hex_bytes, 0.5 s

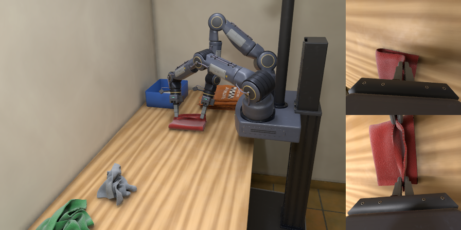R 132 763 1633, -30 91 -27, 26 35 90, 7. L -18 764 1673, 0 93 -36, 26 35 90, 5. Base. Camera 809, -2 41 91, 100 5 0

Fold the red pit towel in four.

7FE7F380E800800800F1F80B7F9801800800800FFF800800800
